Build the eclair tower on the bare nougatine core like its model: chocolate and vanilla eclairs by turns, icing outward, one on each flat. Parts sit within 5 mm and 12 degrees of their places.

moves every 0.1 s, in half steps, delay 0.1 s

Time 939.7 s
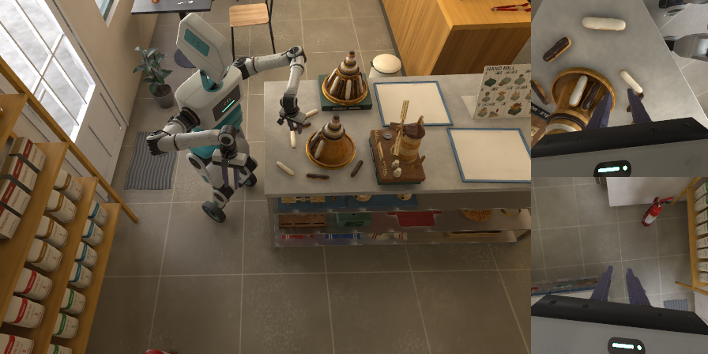C558 R446808434493597475404501528032e379765457 L519850546512599512412505547038e525784611

R454466532499526502500 L411440574476460515500
R454464533501526503500 L410446576474458515500
R454464533502526501500e476482517 L413454575475458513500e475498618
R454466533502526501500e470472528 L422456567476462509500
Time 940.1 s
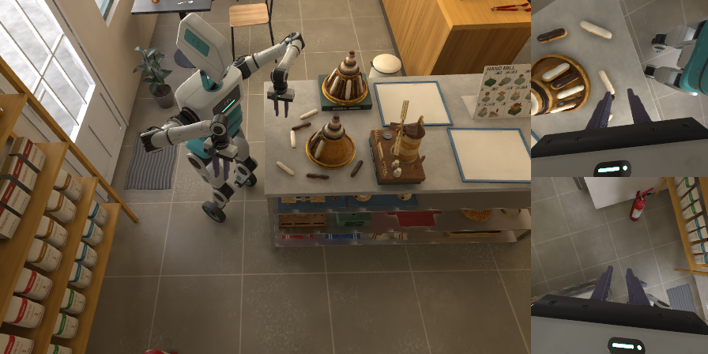C558 R436801441489597477411500546032e374762460 L500838562501600494402503518038e522783636

R457468530499524502500e472466535 L436454557481468507500
R473480519499514502500e481476526 L456454538487478506500
R492494506 L476458522492488504500
L489476509
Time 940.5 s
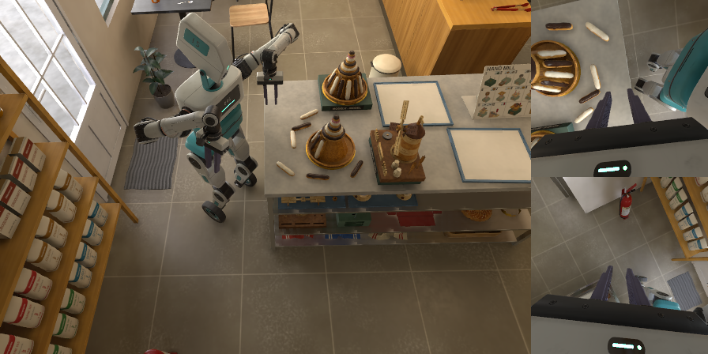C558 R430796446486597478417500556032e370757465 L490828571501598482400501501038e516782650

L495492503501498503500
hold
hold
hold
B499500495
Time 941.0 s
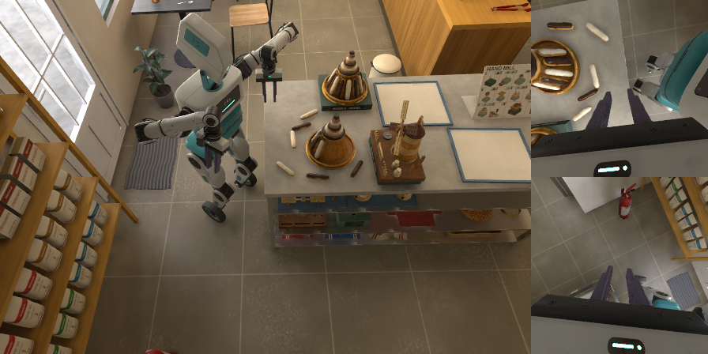C558 R430796445485597478417500555032e370757465 L489827571500599483400500500038e516782650

B496500486
B493500476
L498500499 B490500467
R496500499 B488501458
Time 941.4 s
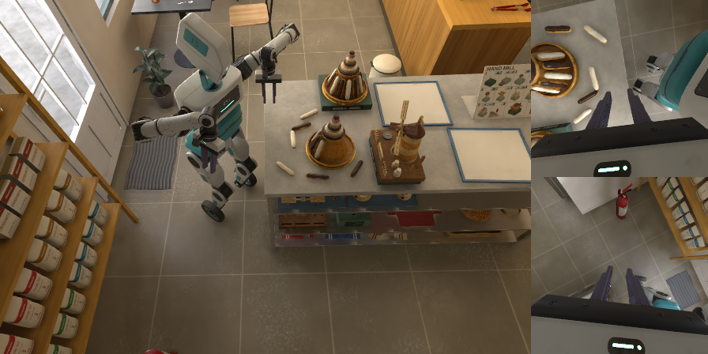C558 R422796445484596479420500560032e360757469 L488827568499599483400500505038e519782644

L501500498 B485501450
B483501443
R497498501 B482501436
B480501430
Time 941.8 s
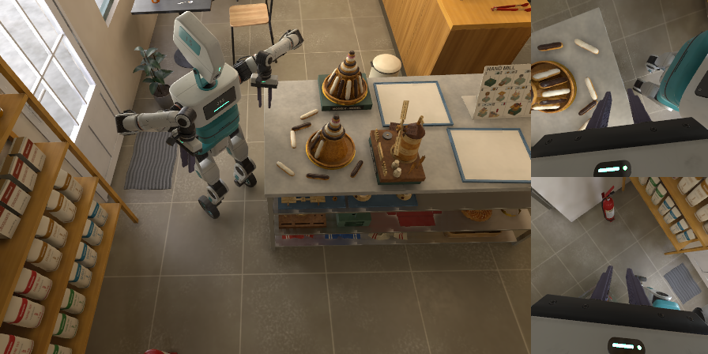C558 R396797449481597482430500572032e337758484 L480827560496599484402500521038e523782628

B479501426
R499500502500502500500 B478502423
B477502421
R500500500500500500500 L500500500 B477502420
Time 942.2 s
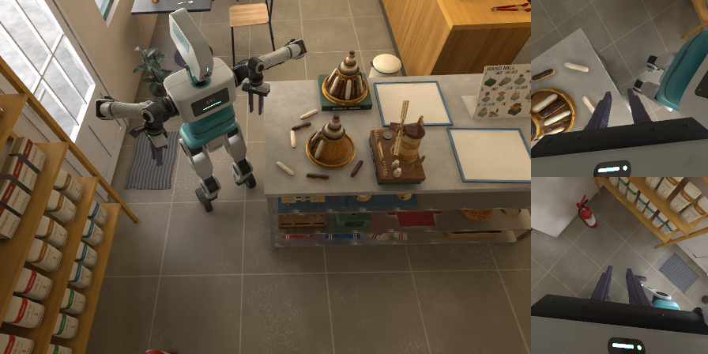C558 R360796461478597487449500586032e311758509 L468827550493599485409500542038e525782606

B477501420
B478501421
B478502425
B479502429
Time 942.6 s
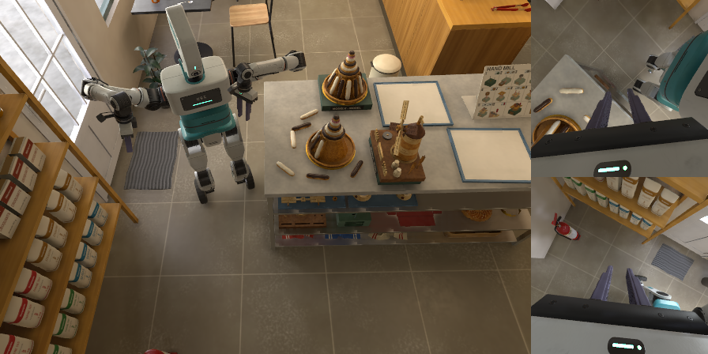C558 R326797483476597493471500596032e290758540 L452827542489599487422500563038e522782584

B481501434
B483501440
R501500498 B485501447
B487501455
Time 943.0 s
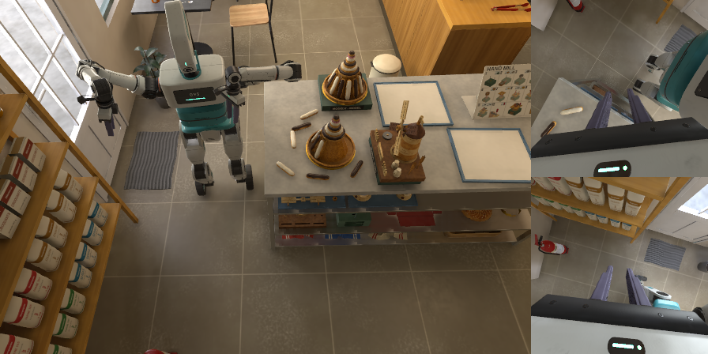C558 R304797505475597497490500600032e280758568 L439827540487599489436500577038e516782568

L502500501 B490500463
B492500473
R501502498 B495500482
R503500497 L502500501 B498500492
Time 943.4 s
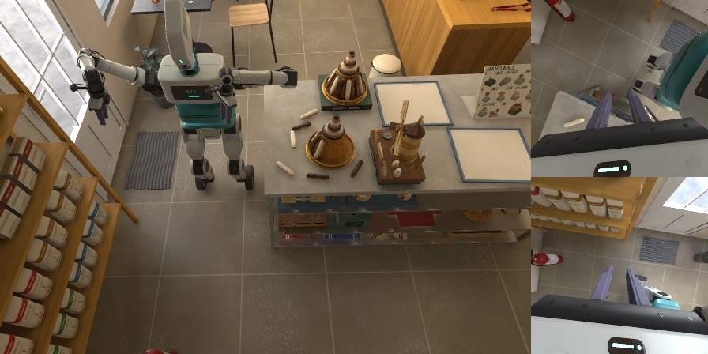C558 R294796519474597500500500600032e277758581 L432827539486599491444500583038e512782560

B504500497
B514500498
B525500495
B536500492
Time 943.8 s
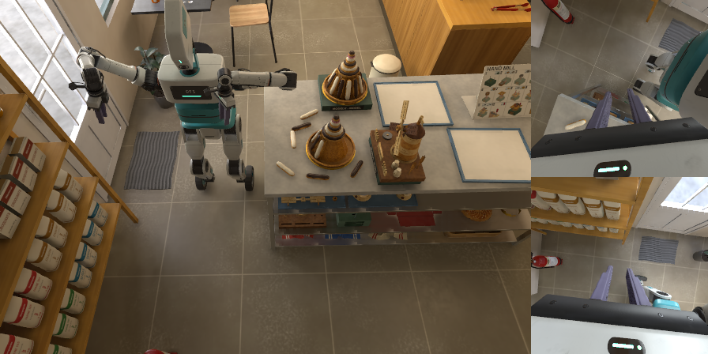C558 R293796517474597500502500600032e277757577 L431827536486599490445500584038e511782554

B545499489
B553499488
B559499487
B563499486
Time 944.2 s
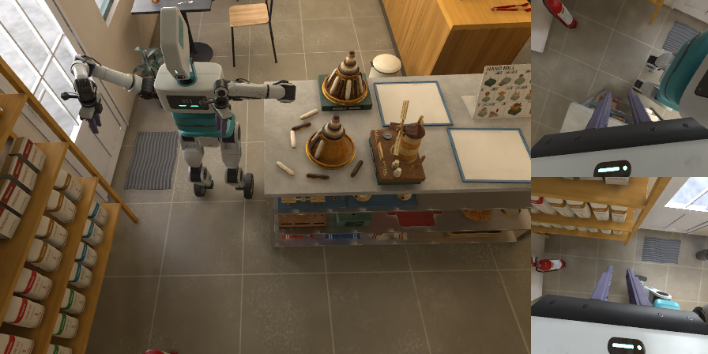C558 R289796499474597501505500600032e274757558 L427827514485599491448500585038e508782527

B565499485
B566499485
L500500500 B564500485
B559500486
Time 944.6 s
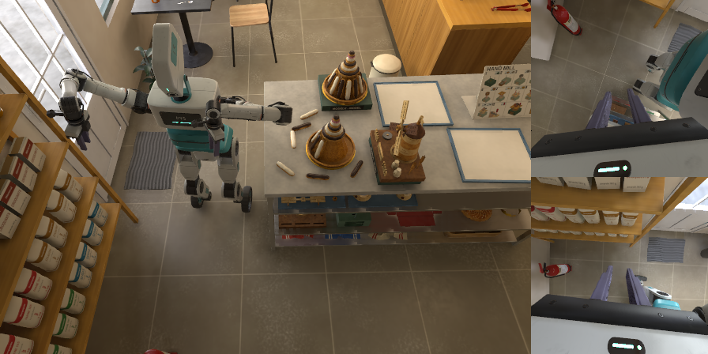C558 R282796475474597502509500600032e270757535 L421827483485599492452500588038e502782493

B553499488
B546499490
B537500492
B527500494
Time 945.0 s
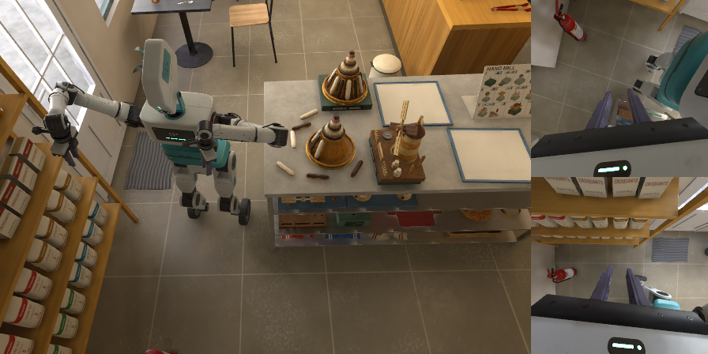C558 R276797456474597504513500599032e266757518 L415827460485599493455500589038e497782469

B516500496
hold
B502500503
B506500508
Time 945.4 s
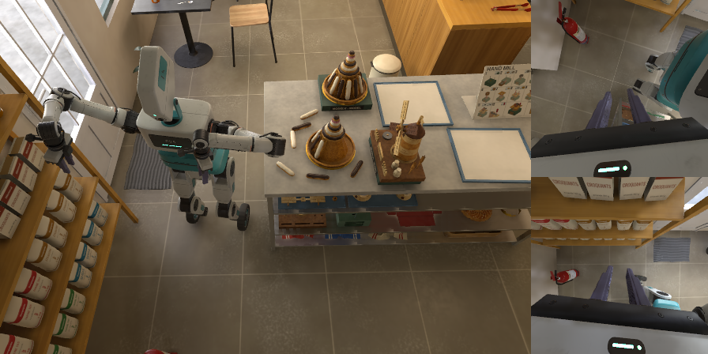C558 R274796452474597504514500599032e266757514 L413827454485599493456500590038e496782464

B512500513
B517500518
B522500523
L502500501 B526501528
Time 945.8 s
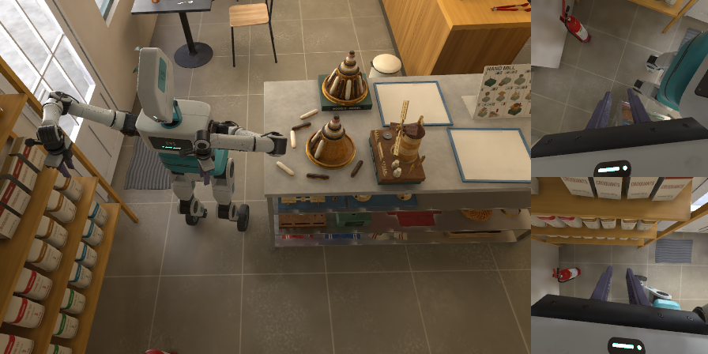C558 R277796442474597502509500600032e265757502 L416827450485599492452500588038e498782464

B530501533
R503502497 B534501537
R501500498500498500500 B538501541
R501500498 B542502545
